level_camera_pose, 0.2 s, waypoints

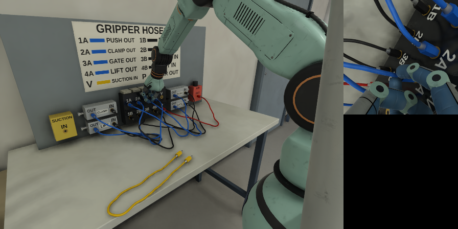R -114 279 886, -29 90 34, -56 -44 70, 16, tips 0 28 99, 9 -3 144, -10 -3 144. Base. Camera 413, 0 37 93, 100 1 0
R471570472471590534444456570016t500500500i500500500m500500500 B500500500

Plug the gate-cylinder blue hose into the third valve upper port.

R470570474471589535444455569002i489508498m511508498
